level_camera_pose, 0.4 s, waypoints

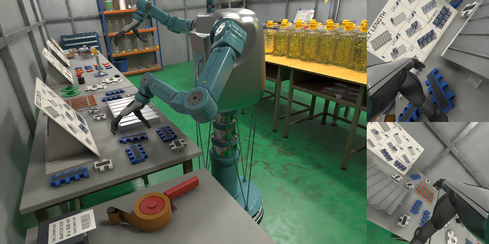R -310 193 1458, 0 100 0, -94 0 -34, 96, tips 15 -36 106, 21 129 107, 4 131 108. L -256 472 935, 0 100 -9, 97 2 23, 96, tips 15 26 115, 21 -119 116, 4 -119 117. Base. Camera 1365, -3 43 90, 100 8 0
R423548614500600500406500466096t500500500i500500500m500500500 L436618484500600491597502523096t500500500i500500500m500500500 B500500500

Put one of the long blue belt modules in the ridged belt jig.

Rm500500499 L436624484500600491597503523096
